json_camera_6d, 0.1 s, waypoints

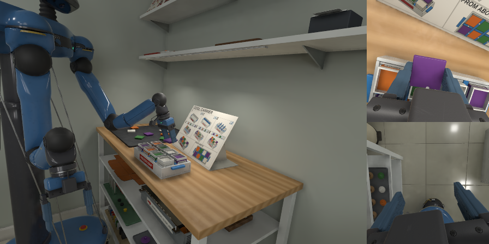R -321 272 584, 15 99 -2, -71 10 -70, 94. L -71 92 1111, 23 91 35, 64 12 -75, 57. Base. Camera 1232, 6 -98 -20
{"right": {"position": [-0.321, 0.272, 0.584], "rotation": [0.689, -0.122, -0.715, -0.708, 0.096, -0.699], "gripper": 0.094}, "left": {"position": [-0.071, 0.092, 1.111], "rotation": [0.730, -0.394, 0.559, 0.645, 0.125, -0.754], "gripper": 0.057}, "base": [0.000, 0.000, 0.000]}

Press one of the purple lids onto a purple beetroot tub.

{"right": {"position": [-0.321, 0.273, 0.584], "rotation": [0.689, -0.122, -0.715, -0.708, 0.097, -0.699], "gripper": 0.094}, "left": {"position": [-0.053, 0.105, 1.061], "rotation": [0.766, -0.346, 0.542, 0.620, 0.175, -0.765], "gripper": 0.047}, "base": [0.000, 0.000, -0.001]}
